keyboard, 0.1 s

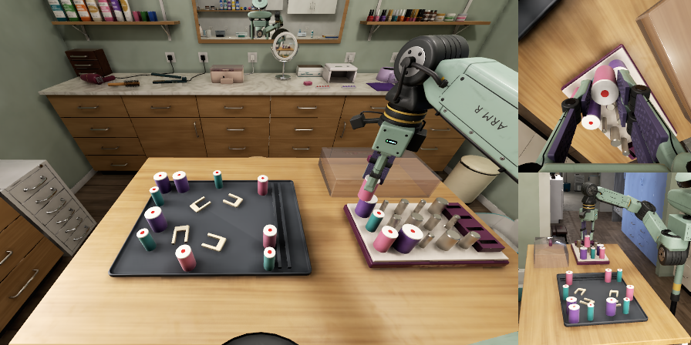R 264 308 358, 0 100 0, 58 0 82, 30. Base. Camera 473, 0 63 78, 100 0 0

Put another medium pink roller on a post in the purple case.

> d20 f1 s11 x10
